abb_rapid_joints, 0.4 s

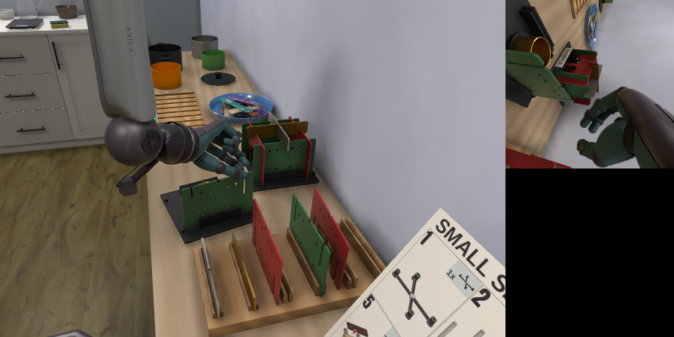R joints 11 63 -15 114 -53 -71 -51, 546 -60 168, 78 -16 -60, 23 97 4, 15, tips 15 32 125, 23 62 126, 6 62 125, -10 40 66, -22 39 59. Torso joints 868. Camera 365 -628 553, 28 79 -54, 95 -32 3
MoveAbsJ [10.6,63.3,-14.8,113.9,-52.7,-70.8,-51.5], vmax, fine, tool0;
g_MoveTo 15.2;
Set_thumb [14.7,31.6,124.8];
Set_index [23.3,61.8,125.6];
Set_middle [6.2,61.8,125.2];
Set_ring [-9.8,40.3,65.9];
Set_little [-21.6,39.1,59.3];
Set_torso [868.5];

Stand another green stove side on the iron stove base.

MoveAbsJ [9.0,61.9,-10.7,115.6,-28.4,-65.0,-53.2], vmax, fine, tool0;
Set_thumb [14.7,31.7,124.8];
Set_index [23.4,62.5,125.4];
Set_middle [6.2,62.7,125.2];
Set_ring [-9.9,40.4,65.5];
Set_little [-21.3,39.6,58.9];
